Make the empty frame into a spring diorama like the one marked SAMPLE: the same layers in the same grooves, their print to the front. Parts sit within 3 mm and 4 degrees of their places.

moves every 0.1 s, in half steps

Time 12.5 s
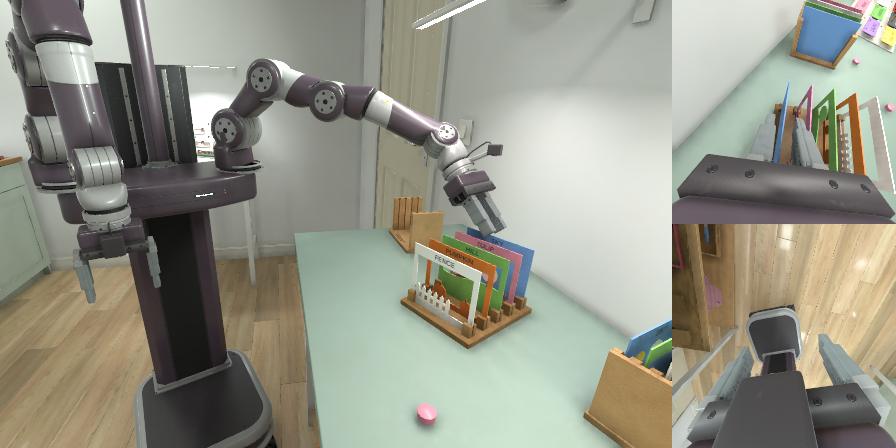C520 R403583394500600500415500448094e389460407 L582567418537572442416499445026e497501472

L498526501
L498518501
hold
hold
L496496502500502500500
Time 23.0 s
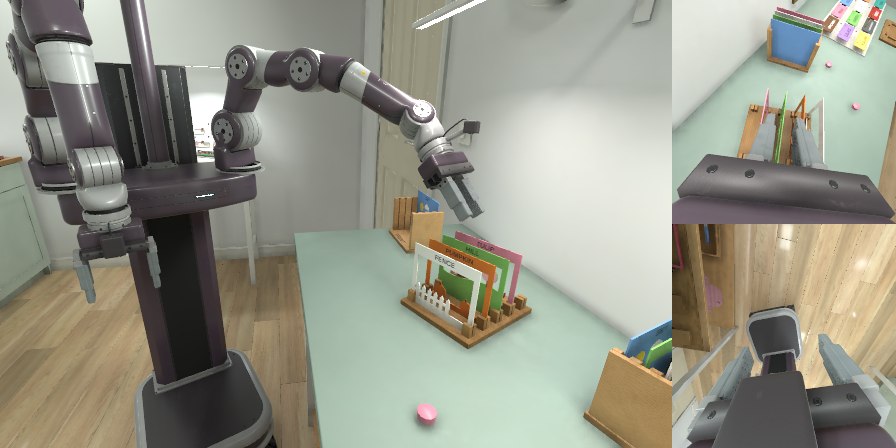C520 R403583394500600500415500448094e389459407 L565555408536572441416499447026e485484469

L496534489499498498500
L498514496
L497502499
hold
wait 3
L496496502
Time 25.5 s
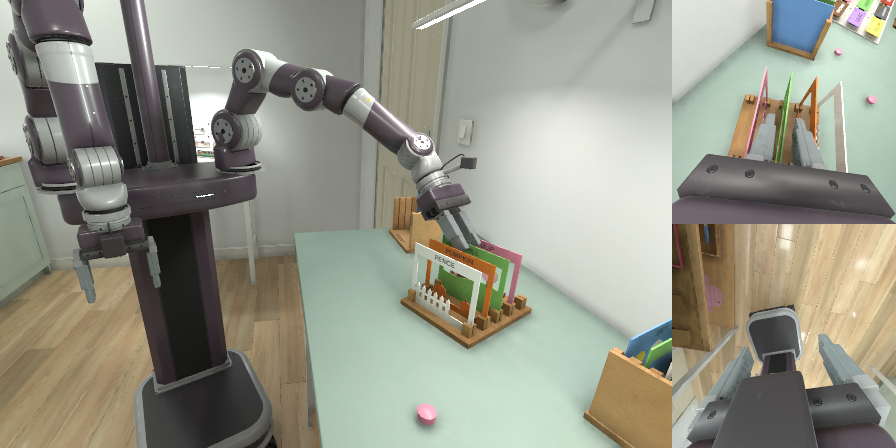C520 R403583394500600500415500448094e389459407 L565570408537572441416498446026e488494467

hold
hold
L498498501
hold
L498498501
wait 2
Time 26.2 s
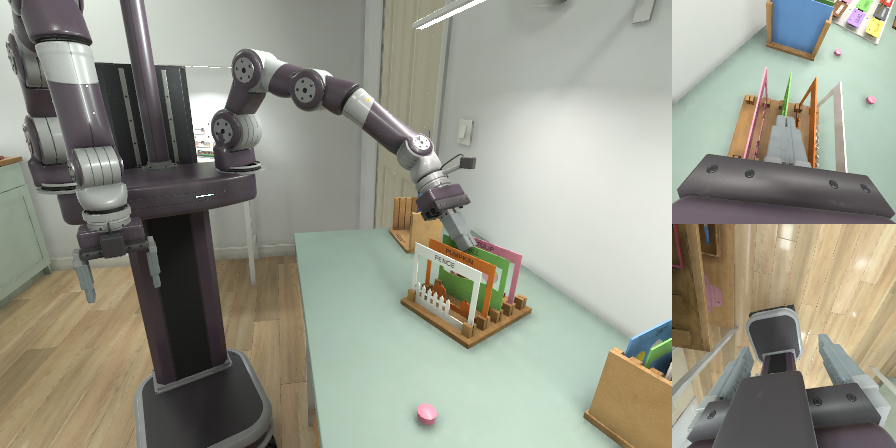C520 R403583394500600500415500448094e389459407 L565570408537572441416499446001e488495467

L498482501
L496464502e494482501
L496440505e488468507
L493420508499502498500e482458512
Re500500500 L489402522496504497500
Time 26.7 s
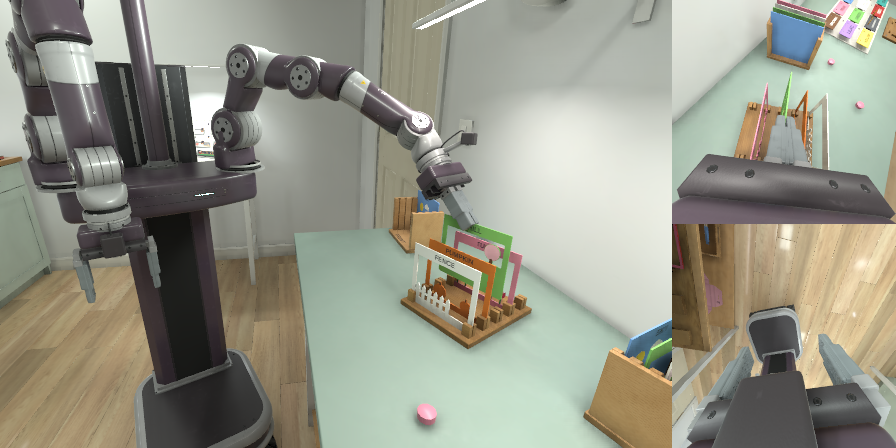C520 R403583394500600500415500448094e389459407 L565556409537571440416499446001e485488469

L483394536494506497500
L480396556491508496500
L481406574490512494500
L484428593488514495500
L488448604488514495500
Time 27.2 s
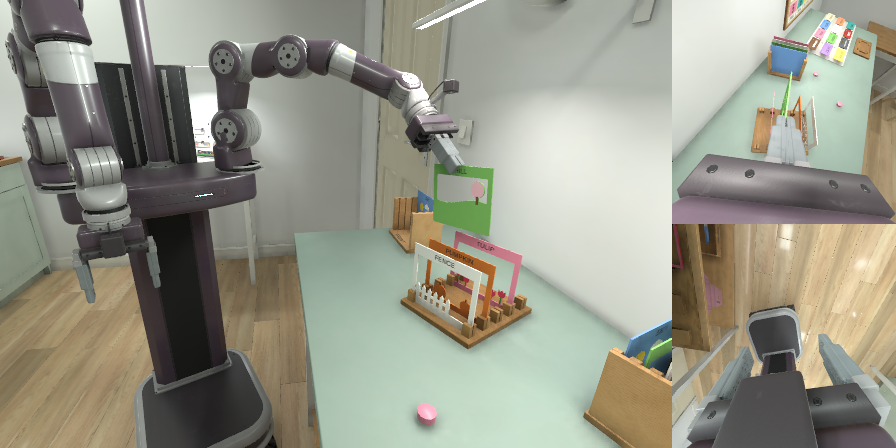C520 R403583394500600500415500448094e389459407 L561533427535563431411498454001e476476481

L490468612491514496500
L491478618493516495500
L494486619496516497500
L495492621500516500500
L496494623504516503500
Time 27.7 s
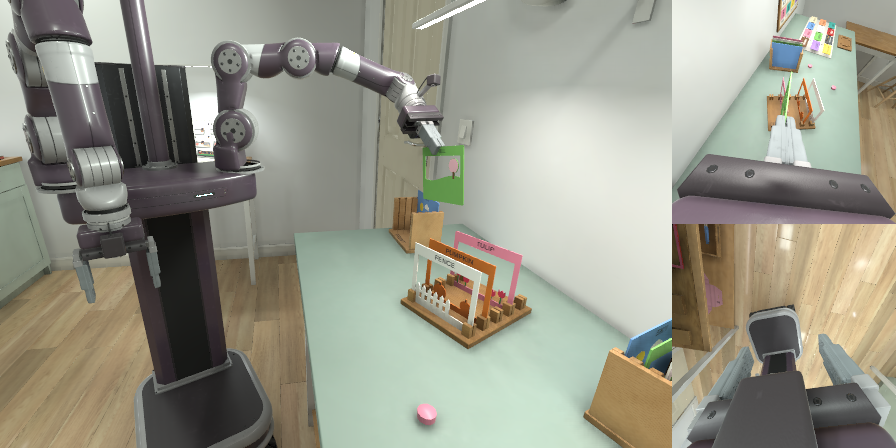C520 R403583394500600500415500448094e389460407 L560529458527559424406499466001e477476494

L497496624509516504500
L500500625516518505500
L501504623523520505500
L504512607523516505500
L504522587521512505500
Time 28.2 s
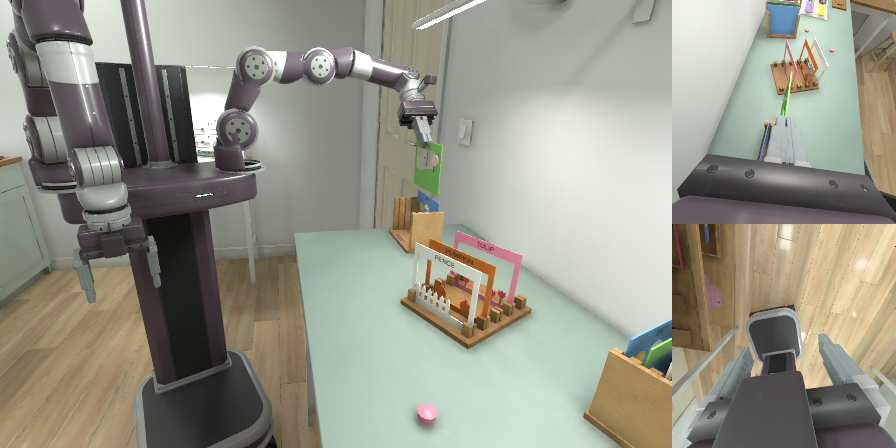C520 R403583394500600500415500448094e389460407 L561530489513571431402499481001e487480507

L502528558515510503500
L500528534510506501500
L499516514
hold
hold
L497498499
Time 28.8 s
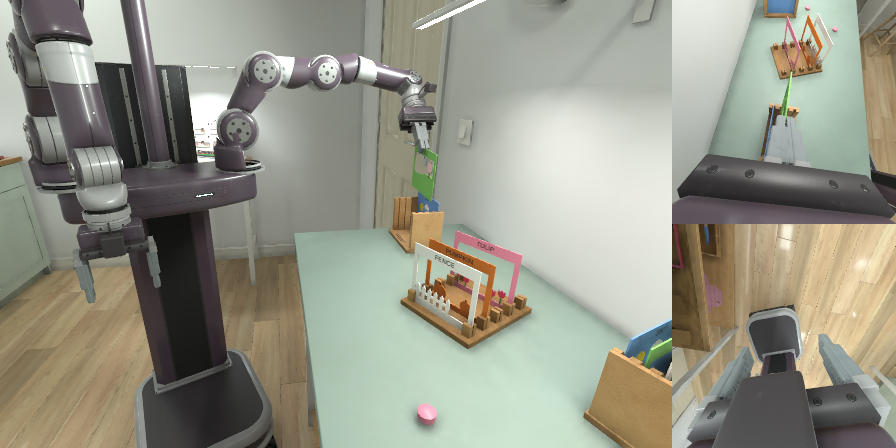C520 R403583394500600500415500448094e389460407 L561535495509575435401499484001e491483511

hold
hold
L500508500
L501520502498500501500
L501526502
L501526502
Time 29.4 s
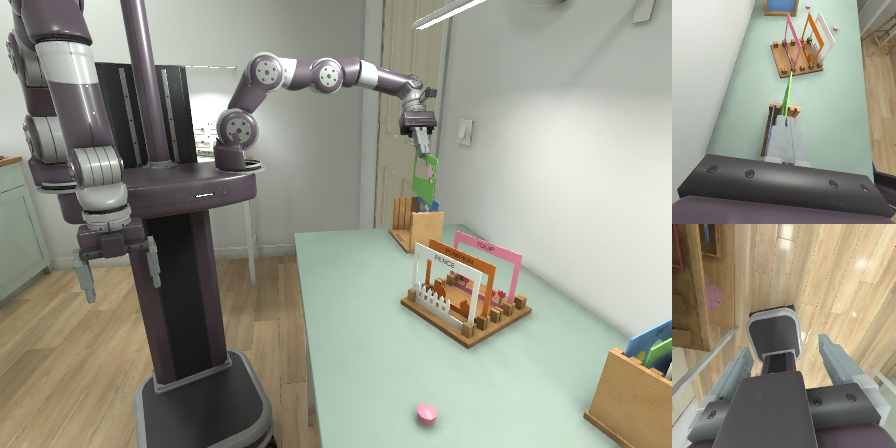C520 R403583394500600500415500448094e389460407 L562539495509575434401498485001e492486511

L498520501
L497514499
L497510495
L499508494
L498508496
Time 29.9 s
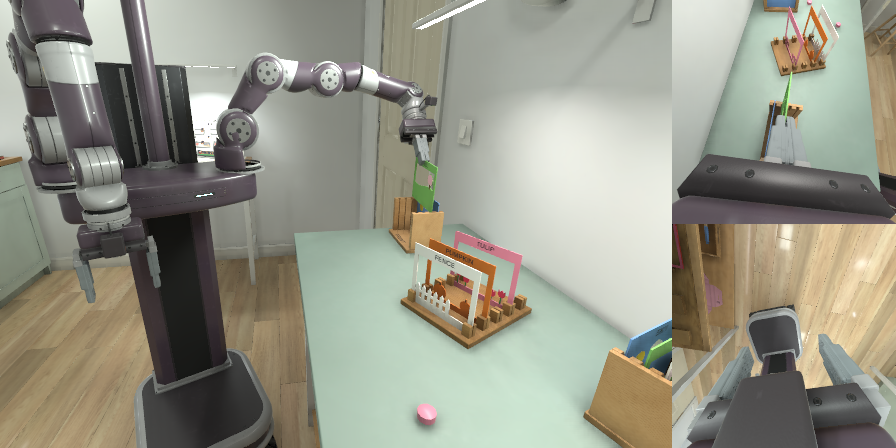C520 R403583394500600500415500448094e389460407 L562543495509575434401498484001e493487511

L497512499
L497518504496500500500
L496520509491500500500
L497514506493500499500
hold
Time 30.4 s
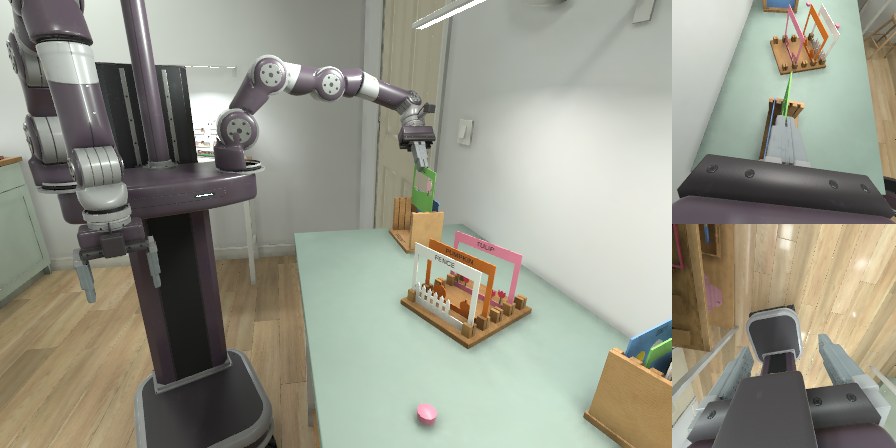C520 R403583394500600500415500448094e389460407 L562548496509572432401497485001e493490512

hold
hold
hold
L496514505497500499500
L495532507495500498500
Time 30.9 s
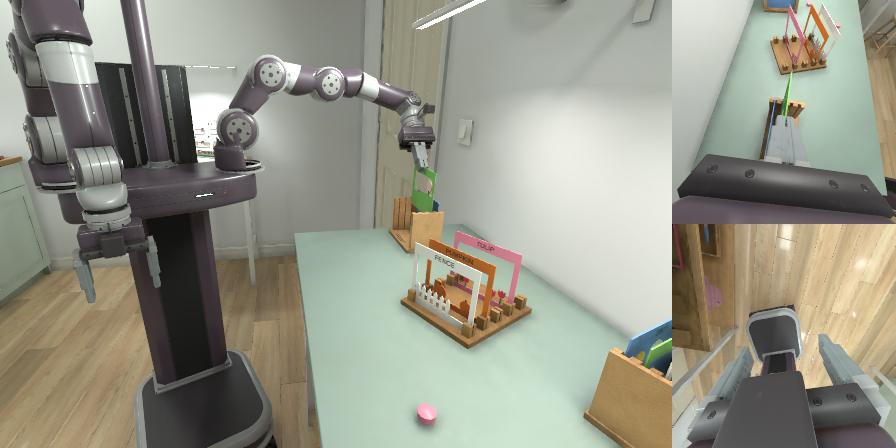C520 R403583394500600500415500448094e389460407 L562549496509572431401498484001e493491513

L497554506
Re502500499 L499570503497500499500e508546507
L498568501e508544507
L498556501e506536503
Re499502503 L498540501e505526502
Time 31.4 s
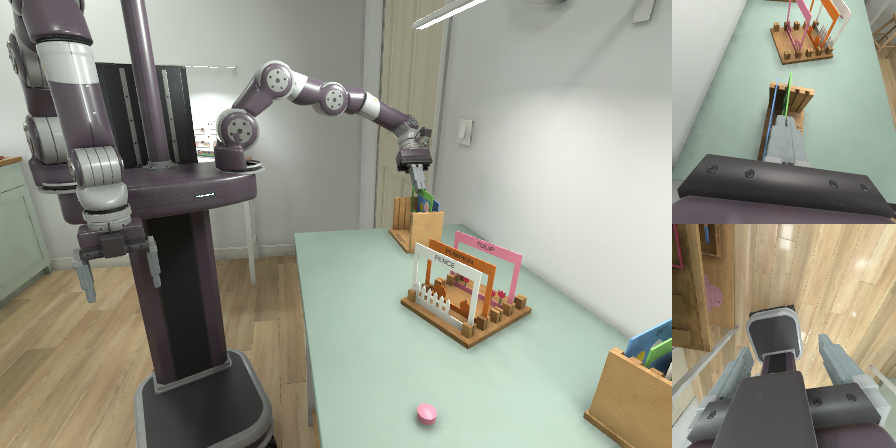C520 R403583394500600500415500448094e389460407 L562565497509570429401497485001e495501514

L498526501e503518501
L498512501
hold
hold
L498498501502500499510
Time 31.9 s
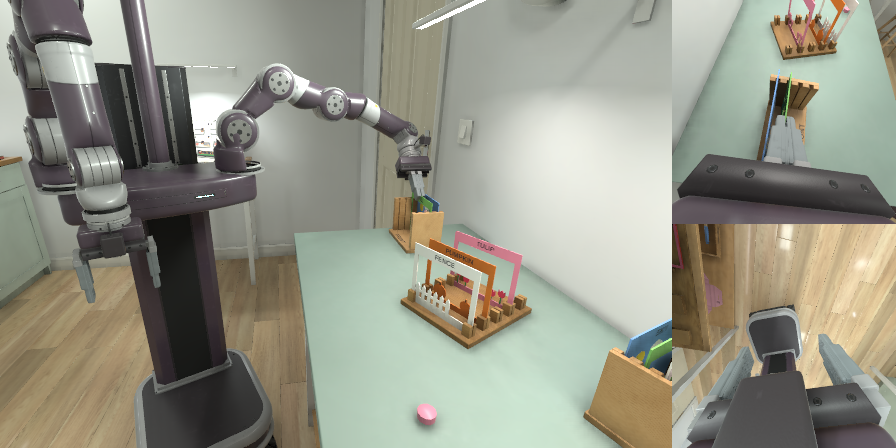C520 R403583394500600500415500448094e389460408 L562569497509570430401498485001e496503515

hold
L497496499
L497482499
L496462500
L496436500
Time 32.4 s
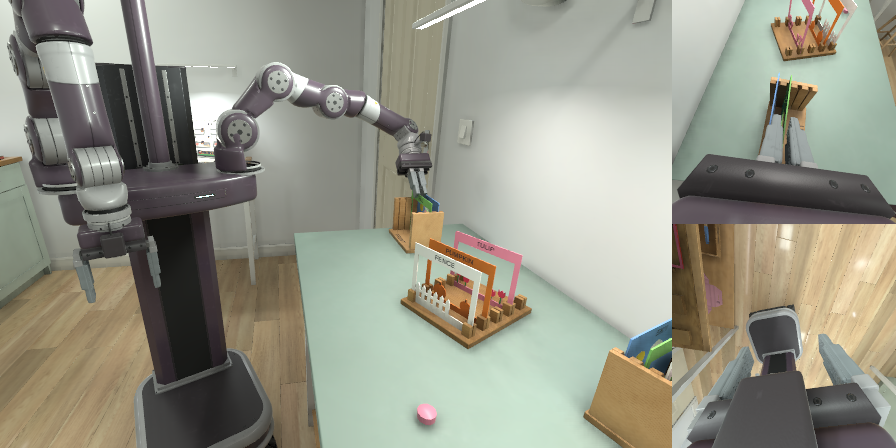C520 R403583394500600500415500448094e389460408 L562566497509571430401498485011e495501514

L496414497
L496394493497500499500
L494382485497500499515
L490384465495496498500
L485394440490492499500
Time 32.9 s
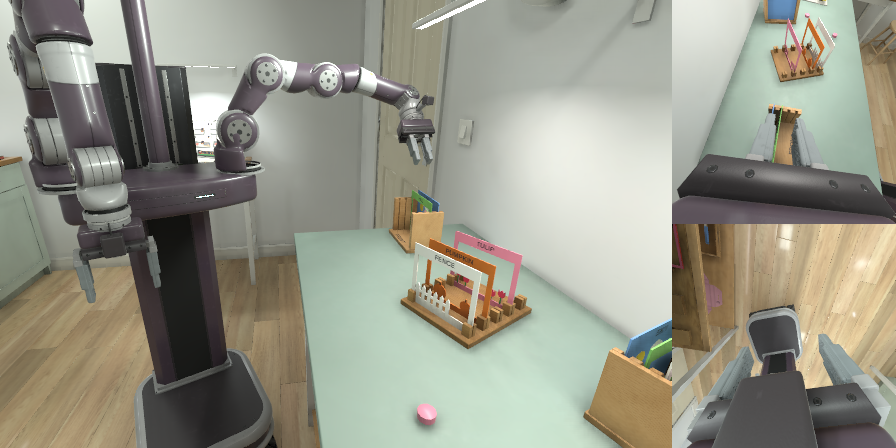C520 R403583394500600500415500448094e389460408 L561540493511570429402499483026e490486511

L482426408485488497500
L479460386482486496500
L479484377482484496500
L479492377484484495500
L475496375486484496500
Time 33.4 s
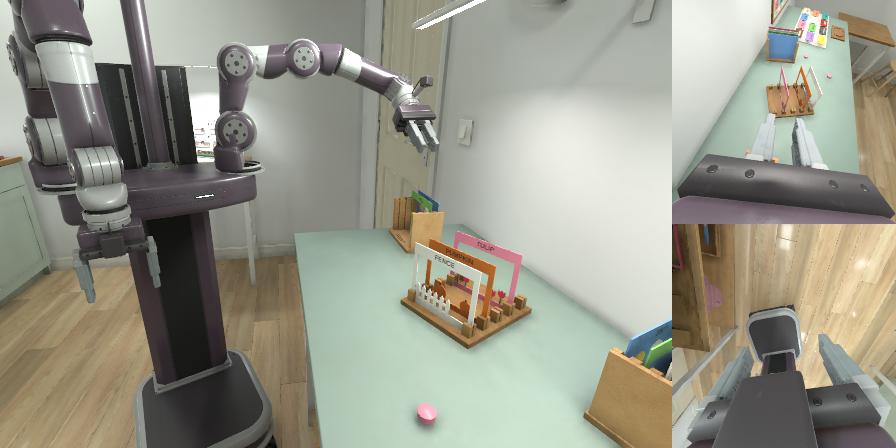C520 R403583394500600500415500448094e389460408 L557529464524559423405499470026e477475498

L474498377491484496500
L474498377495484498500
L474500377498484501500
L474506380504486503500e472482456
Re500500500 L472512381507488505500e490468453
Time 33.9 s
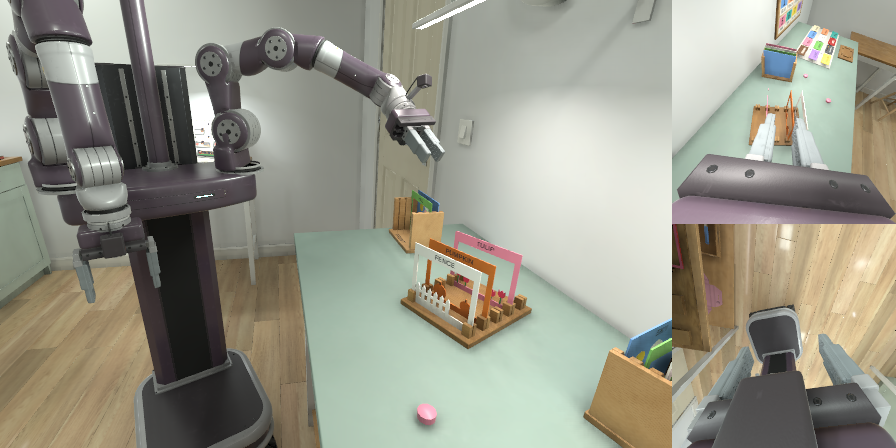C520 R403583394500600500415500448094e389459407 L551530432535558426410499456026e467471486

L474524385510488506500e502474449
L477542390514488508500
L486562403514490508500
L496582418513492507500
L502586437509494504500
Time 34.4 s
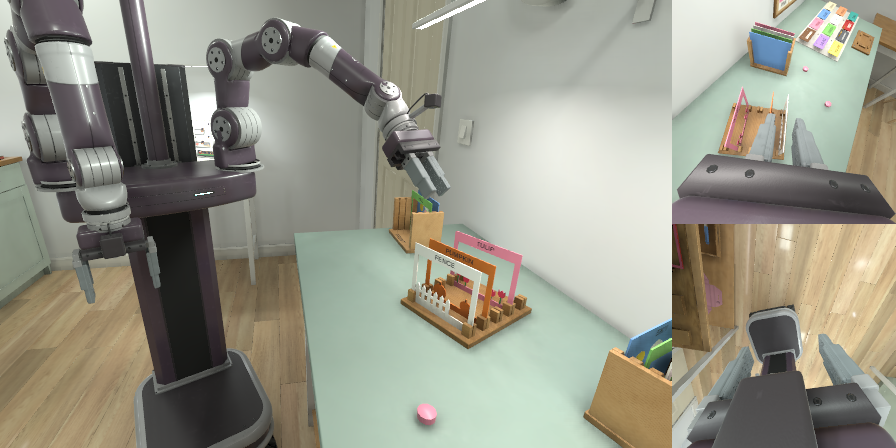C520 R403583394500600500415500448094e389459407 L547544404537569437415498448026e472471471

L505578454506496503500
L503562471504496503500
L501540481
L500522491502498499500
hold
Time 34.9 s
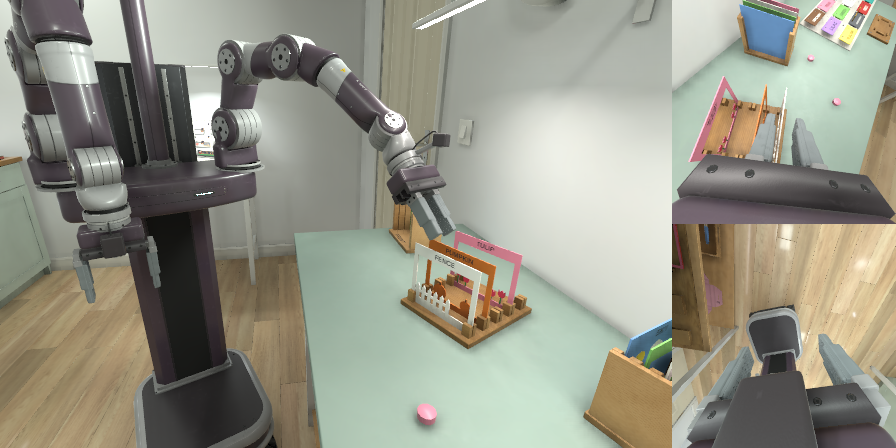C520 R403583394500600500415500448094e389459407 L548559397537572441416499446026e477479463

hold
hold
L498510501
L498522501
L498536501
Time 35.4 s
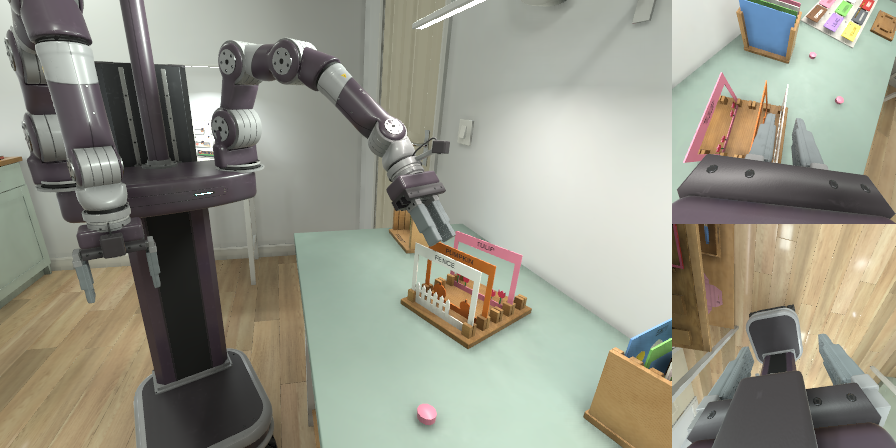C520 R403583394500600500415500448094e389459407 L548562397537572442416499446026e478480463

L498540501
L498538501
L496528502
L496514502
hold
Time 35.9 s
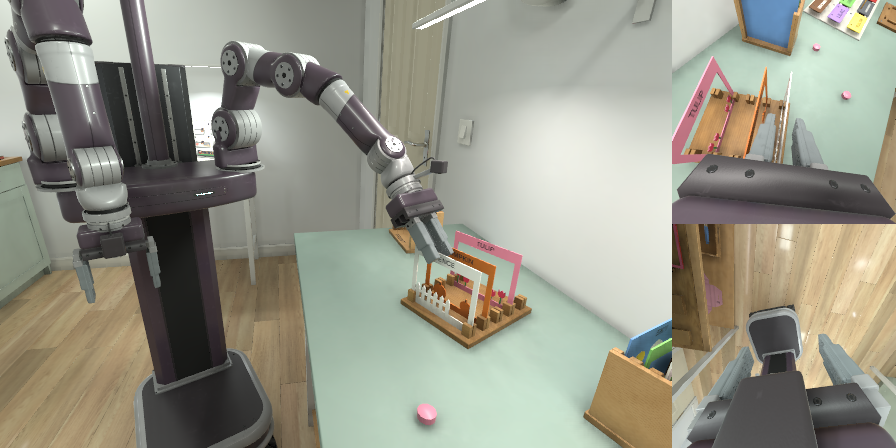C520 R403583394500600500415500448094e389459407 L548570397537572441416499446026e479487462

hold
L498496501500500500474
hold
hold
hold
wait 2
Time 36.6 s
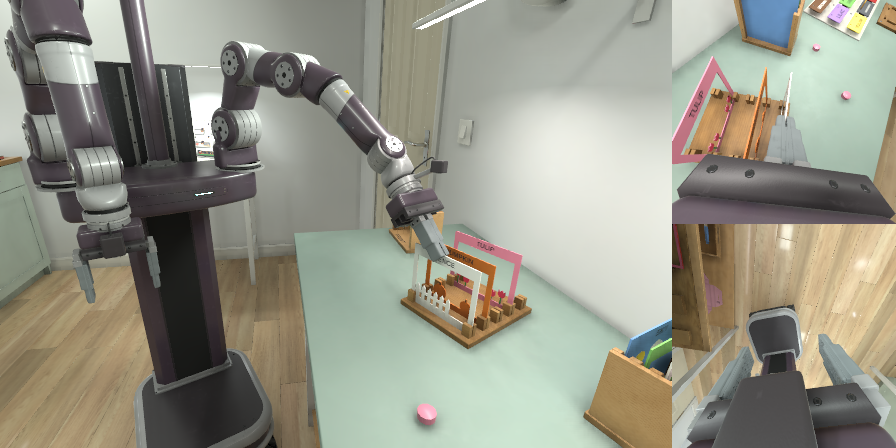C520 R403583394500600500415500448094e389459407 L548570397537572441416499446001e479487462

L496482502
L496462502499500498500
L496432505497502499500
L493412513497502499500
L488392529496502497500
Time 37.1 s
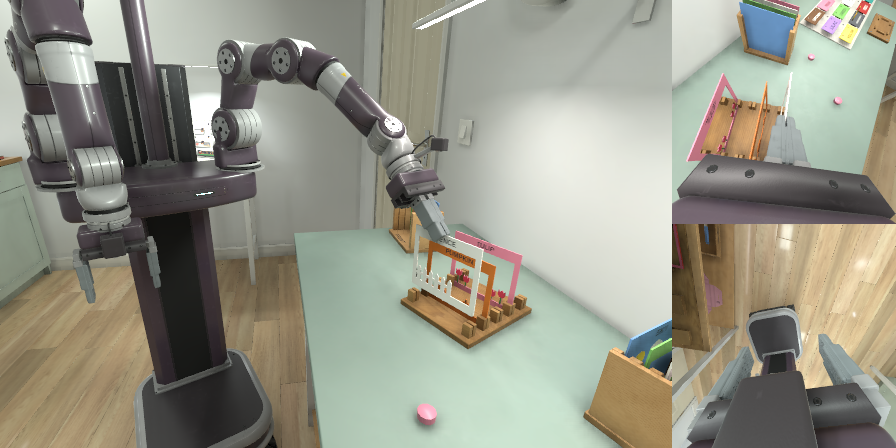C520 R403583394500600500415500448094e389459407 L548558398537571440416499446001e476478464

L485384544494504497500
L489392567490508494500
L495410587487510493500
L504438605487510493500
L514460618488512495500
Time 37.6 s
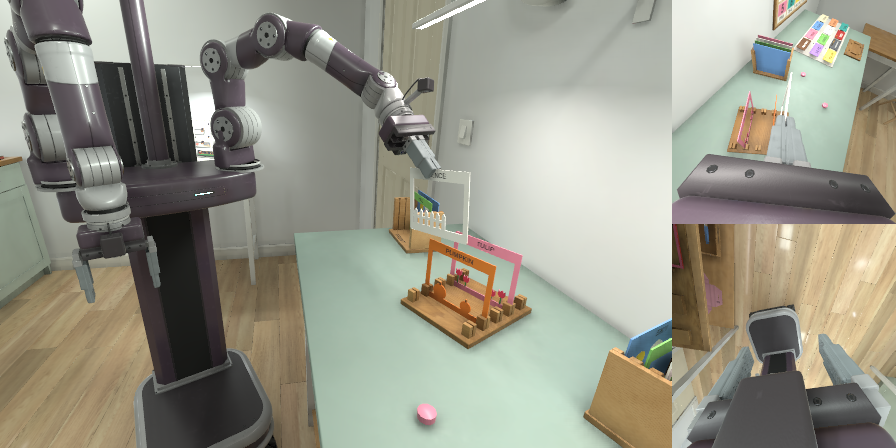C520 R403583394500600500415500448094e389459407 L547533417537563431413498452001e466466479

L519478626491514496500
L519488626495516496500
L517494627501516497500
L515498628505516502500
L514500631509518504500
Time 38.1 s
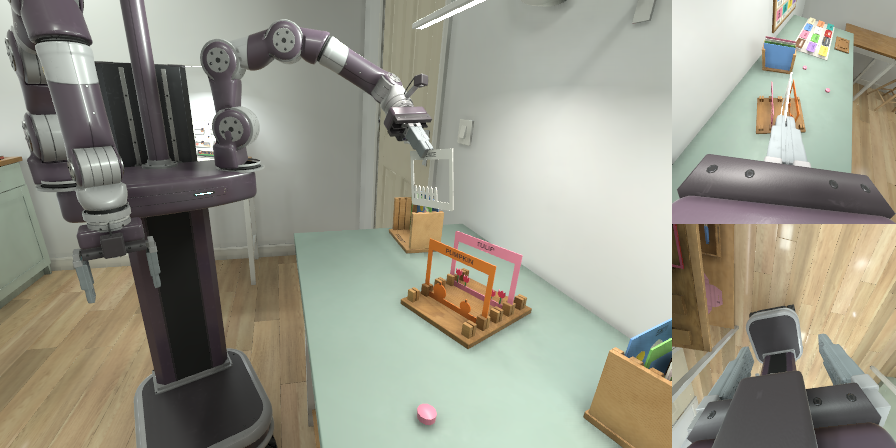C520 R403583394500600500415500448094e389459407 L552529450528559424407499464001e471467492

L515502633514518504500
L515504633517518507500
L512504628520518507500
L509510618521516505500
L508516603520514503500
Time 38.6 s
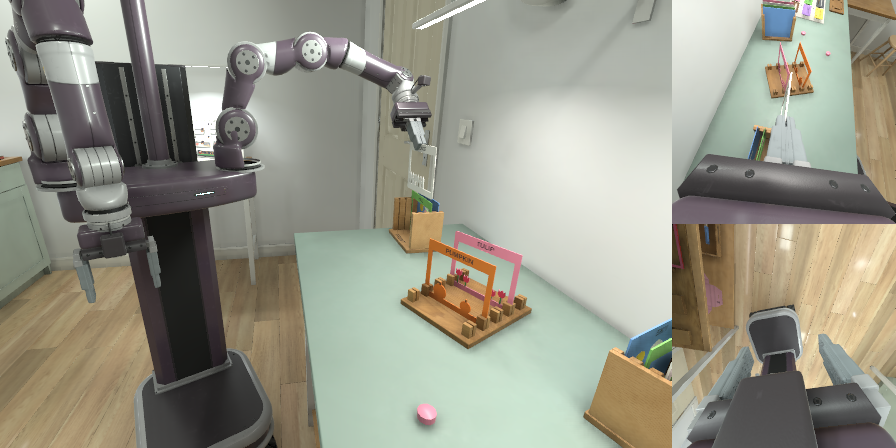C520 R403583394500600500415500448094e389459407 L556531484513570430402498480001e483472505

L505520572514510504500
L504522545508506502500
L502516520
L498504508
L496498502502500499500
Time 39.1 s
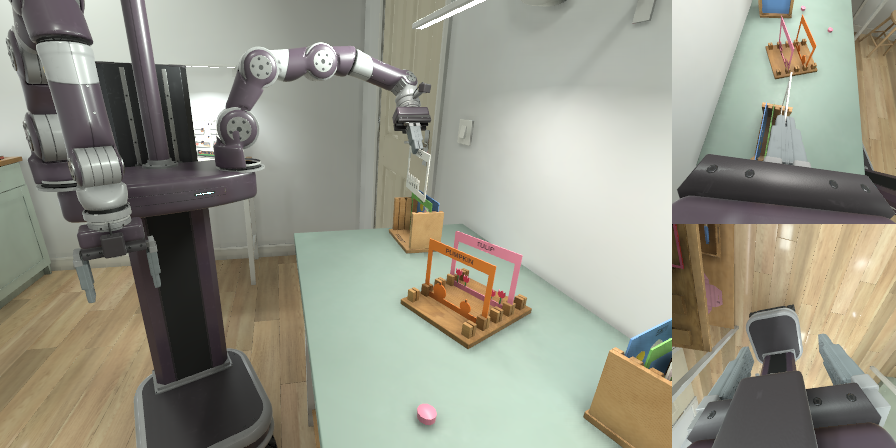C520 R403583394500600500415500448094e389459407 L557535494508575434401498485001e488476510

hold
L497500499
L498508501
L499518503
L499524503
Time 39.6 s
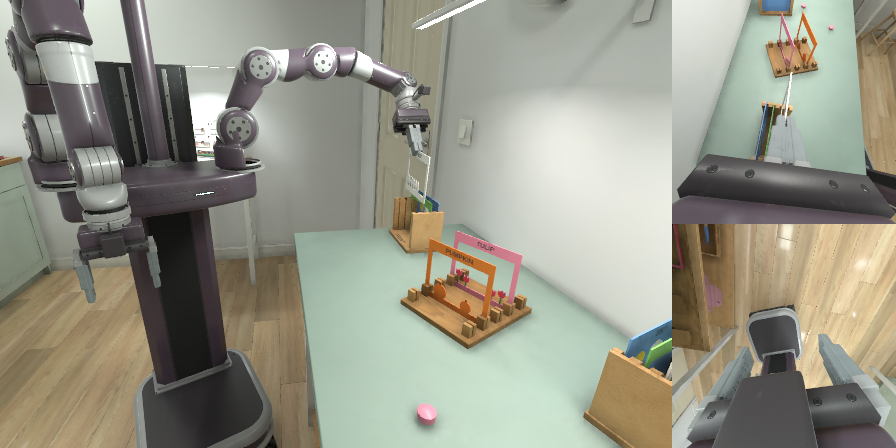C520 R403583394500600500415500448094e389459407 L557537495508575435401498485001e488477510

L498522501
L497518499502500499500
L497516499
L498510496
L499508494
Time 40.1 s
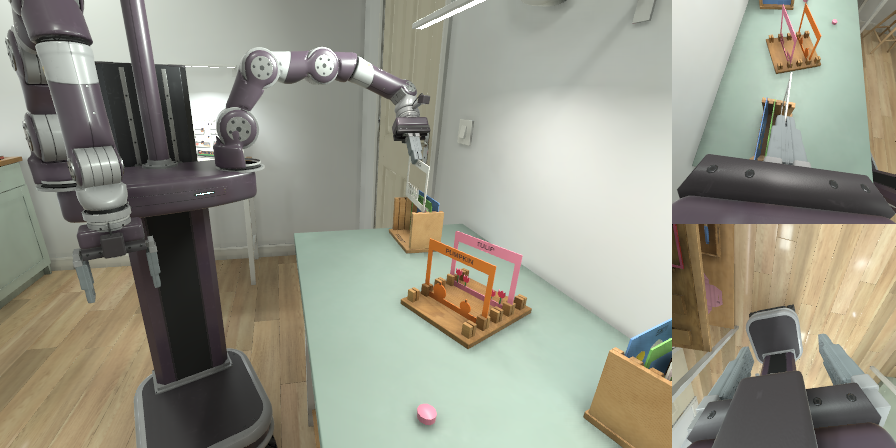C520 R403583394500600500415500448094e389459407 L557543494509576435401498485001e489479510

L499508494
L497512499499500498500
L497516506495500498500
L497520511492500498500
L498514508
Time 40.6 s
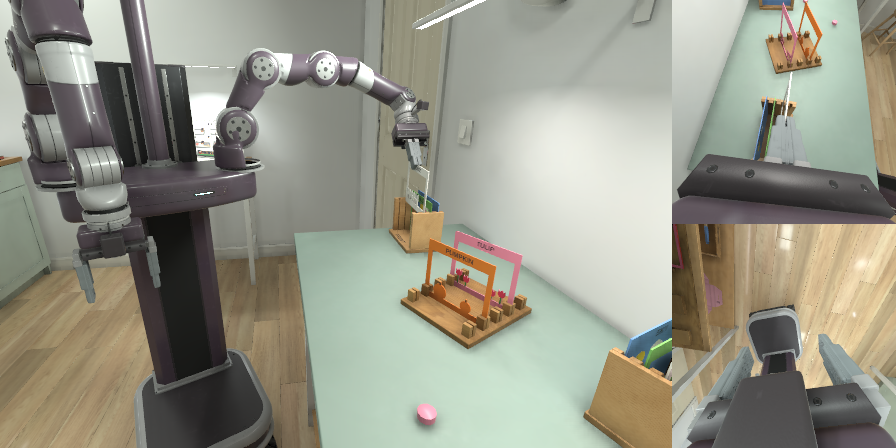C520 R403583394500600500415500448094e389459407 L557547495509574433401498485001e490482511

L497504504497500499500
hold
hold
L496514502499500498500
L496532505496500497500
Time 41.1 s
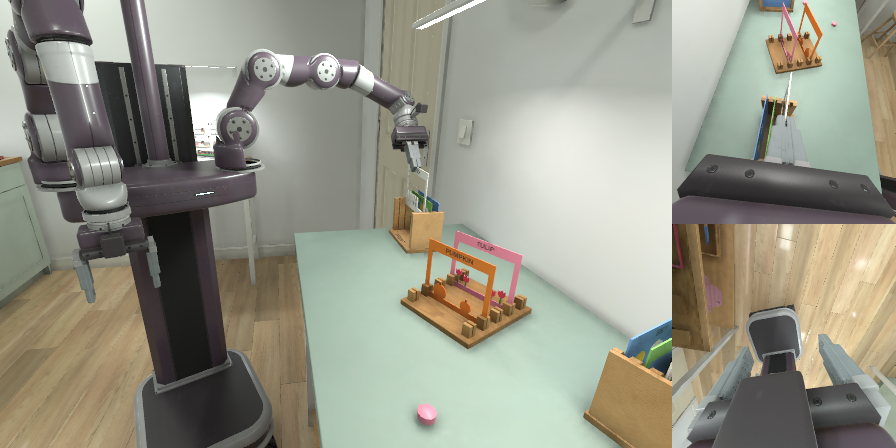C520 R403583394500600500415500448094e389459407 L557549495509572432401499485001e490483512

L497554504
L499570503
L498570501
L498558501
L498540501
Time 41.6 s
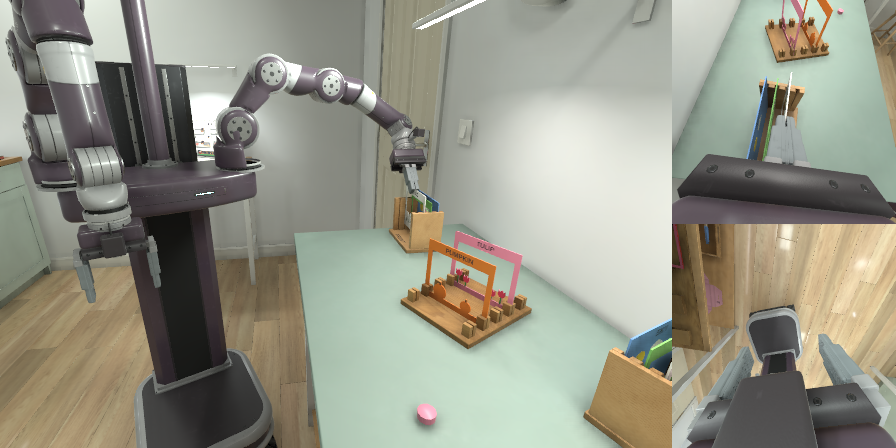C520 R403583394500600500415500448094e389459407 L557565496510571430401499485001e493492514

L498526501
L498512501
hold
hold
L498498501500500500510
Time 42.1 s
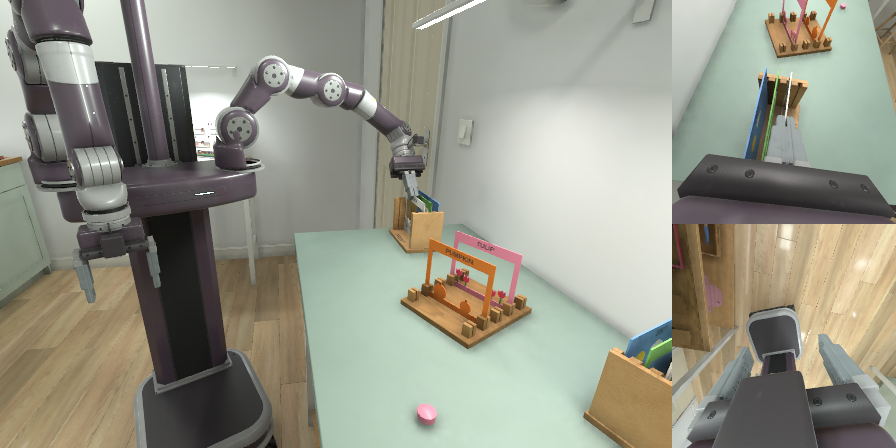C520 R403583394500600500415500448094e389459407 L557569496510571430401499485001e494494514

hold
hold
L497498499
L497490499
L497474499
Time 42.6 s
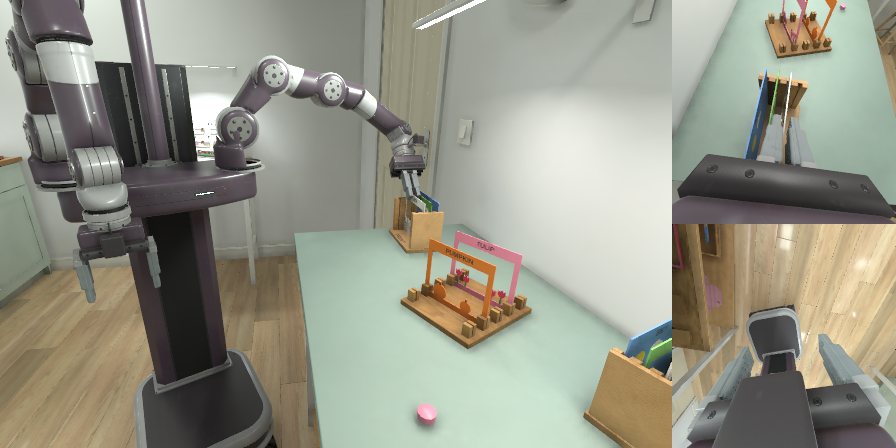C520 R403583394500600500415500448094e389459407 L557568496510571430401499485011e494494514

L496450497
L496428493500498500500
L497408479497496499500
L499396457493494499500
L500398434490490499515
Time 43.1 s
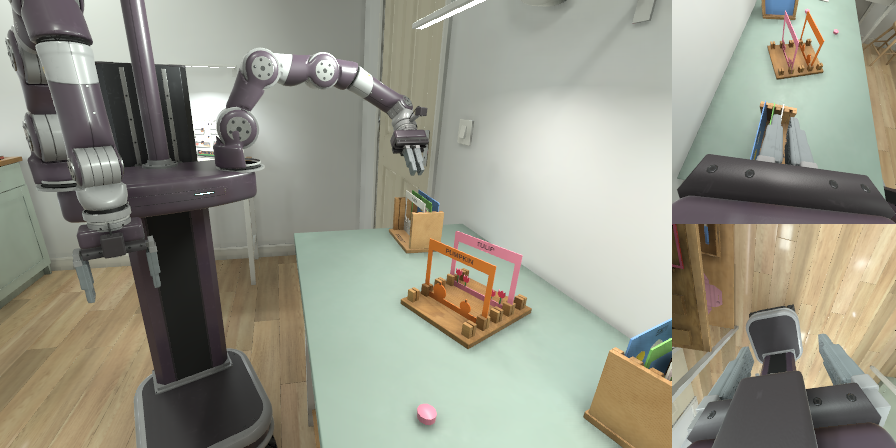C520 R403583394500600500415500448094e389459407 L557547489513569429402499481011e489482511

L504406416489486497500
L509428399489484497500
L515452385489480497500
L519472380492480498500
L524484380495480498500e488494445
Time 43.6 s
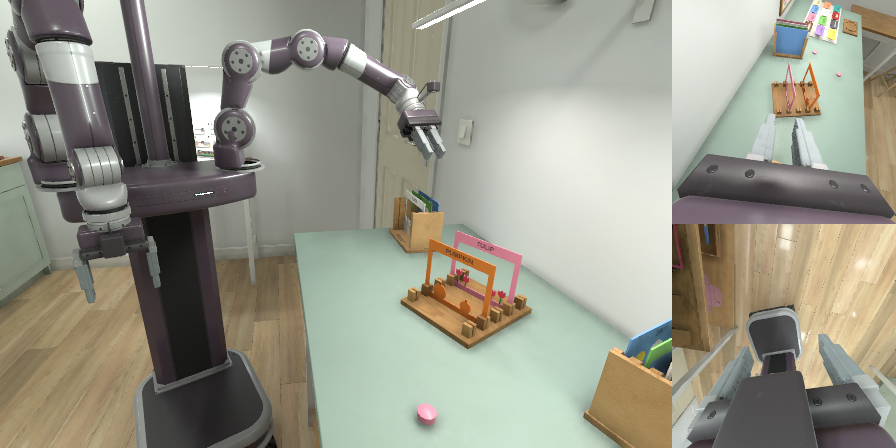C520 R403583394500600500415500448094e389459407 L562533461527564428406499465026e482471498

L525492379497482499500e497502445
L525500379499482503500e506506444
L528508380504484503500
L529518382506484503500
L526536393506486503500
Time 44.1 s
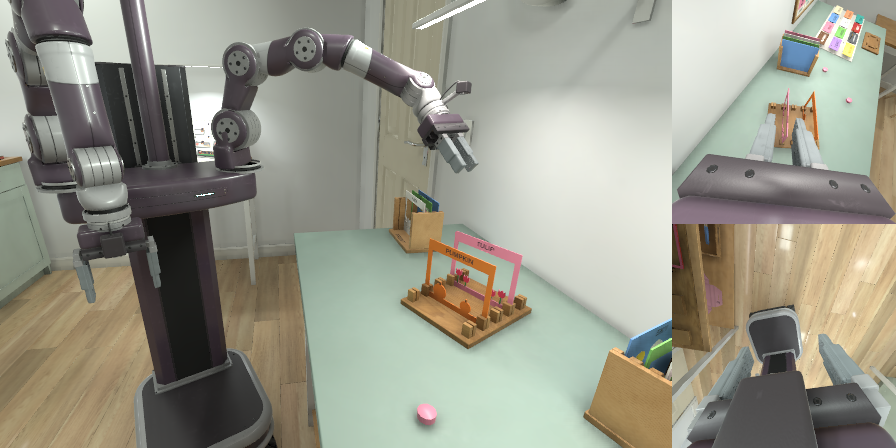C520 R403583394500600500415500448094e389460408 L570536430534568435413498452026e484473482

L522560406506488503500
L516578425505490502500
L512582446504492500500
L506572465504496500500
L503552480
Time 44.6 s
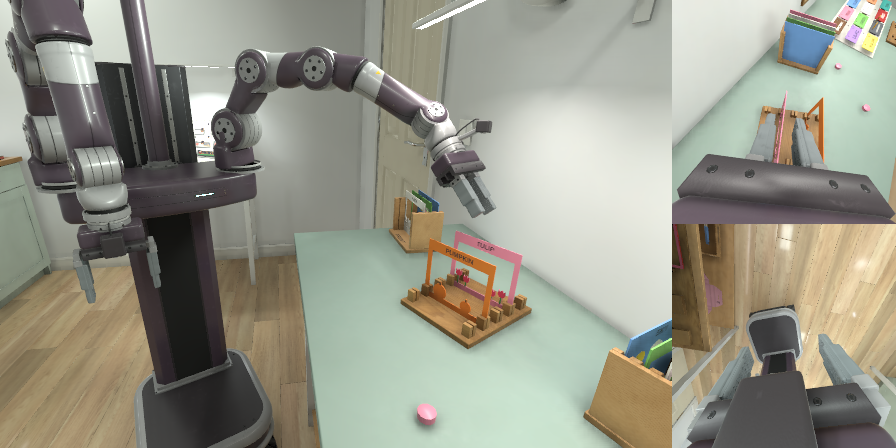C520 R403583394500600500415500448094e389460408 L573555414536572441416498446026e492483471

L500532488500498500500
hold
hold
hold
L496506502
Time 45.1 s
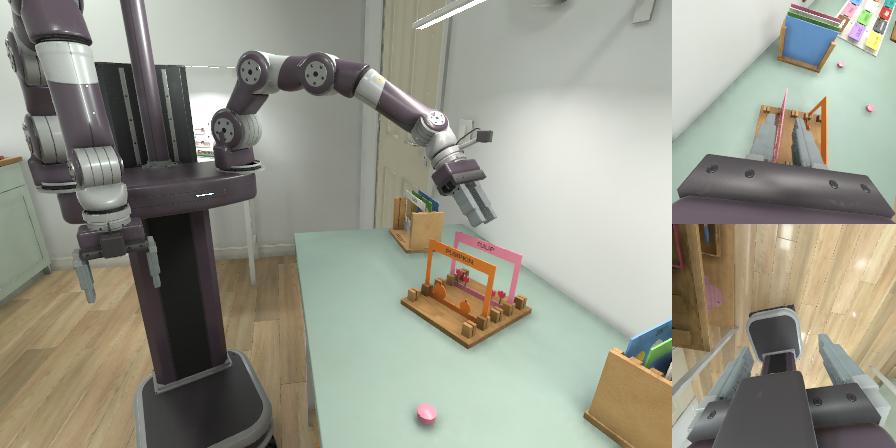C520 R403583394500600500415500448094e389460408 L574558413537572441416498446026e493486469

L496516502
L498524501
L498530501
L496532502
L496530502
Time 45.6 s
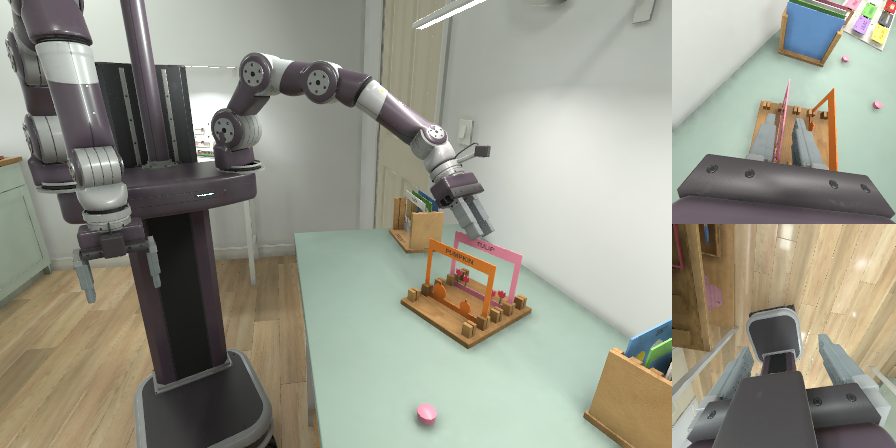C520 R403583394500600500415500448094e389460408 L574566413537572441416498446026e494491469

L498524501
L497518499
L497508499
hold
hold
L496498502501500497474
